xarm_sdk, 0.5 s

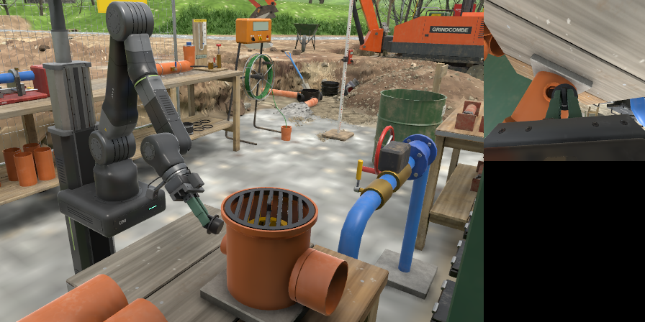R 585 -118 108, 76 -6 -65, -30 86 -42, 11. Base. Camera 1155 -741 577, -56 75 -35, 80 60 1
arm.set_servo_cartesian([585.0, -118.3, 108.1, -147.3, 39.1, -138.8])
arm.set_gripper_position(83)
base.move(0.0, 0.0, 0.0)

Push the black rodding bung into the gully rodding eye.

arm.set_servo_cartesian([586.3, -137.5, 90.9, -151.5, 55.6, -154.2])
arm.set_gripper_position(3)
